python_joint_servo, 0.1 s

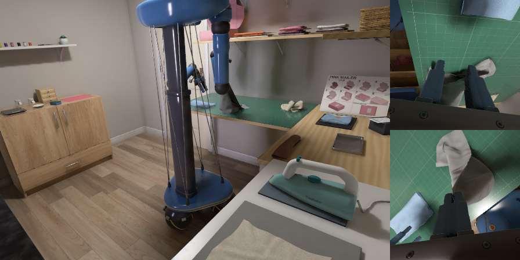R joints -45 -9 143 -22 -110 -112, 358 -52 1085, 50 0 -87, -50 -82 -29, 2. L joints 11 -12 124 27 -103 -95, 387 173 971, 19 -42 -89, 98 0 21, 32. Torso joints 786. Base. Camera -1202 -1094 1380, 70 62 -36, 65 -76 -6
right.servo_j([-0.778, -0.162, 2.496, -0.384, -1.918, -1.959])
right.gripper.move(0.002)
left.servo_j([0.190, -0.211, 2.157, 0.477, -1.795, -1.664])
left.gripper.move(0.032)
torso.move(0.786)
base.move(0.000, 0.000, 0.000)

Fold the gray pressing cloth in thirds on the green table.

right.gripper.move(0.005)
